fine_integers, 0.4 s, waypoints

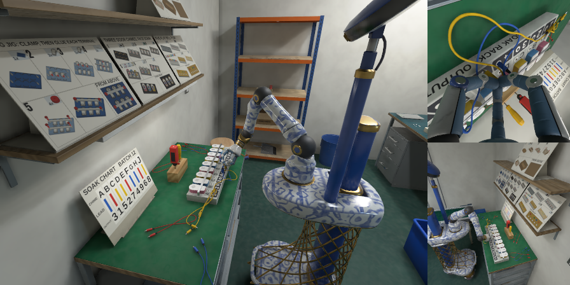R 471 -185 82, 47 54 -69, 52 47 72, 0, tips 0 -8 131, 8 2 135, -8 2 135. Base. Camera 251 1033 837, 21 -88 -43, -97 -23 0
47091,-18491,8166,10474,24716,10859,27,0,-823,13093,761,202,13470,-806,197,13475,0,0,0

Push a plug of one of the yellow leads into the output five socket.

47347,-18608,8211,10467,24729,10883,0,0,-474,12852,-627,-355,12444,584,-268,12439,-3,4,0
